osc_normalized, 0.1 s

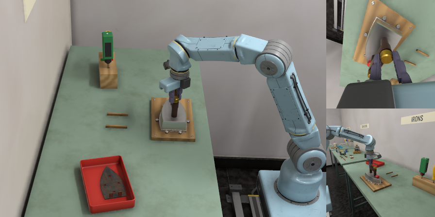R 515 -169 140, -1 0 -100, 77 63 -1, 24. Base. Camera 665 1418 1165, -5 -83 -56, -100 2 6

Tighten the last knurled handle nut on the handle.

[-0.003, 0.002, 0.000, -0.011, -0.006, -0.010, 1.00, 0.000, 0.000, 0.000]
